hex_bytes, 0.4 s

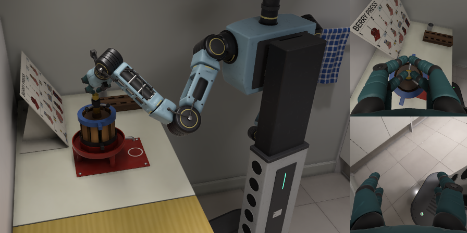R 557 1254 1616, 67 72 -19, -41 13 -90, 112, tips 19 -66 131, 19 66 131, -19 66 131, -19 -66 131. L -270 721 1375, -36 71 60, 86 0 52, 0, tips 19 7 131, 19 -9 131, -19 -8 131, -19 11 131. Base. Camera 1857, 2 52 85, 100 -3 0

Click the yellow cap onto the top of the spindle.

8008008008008008000008008008008008008008008008008008008007A17FF860800800800FFF8007A17CB8008967AE8008967AF8007527BC800800800
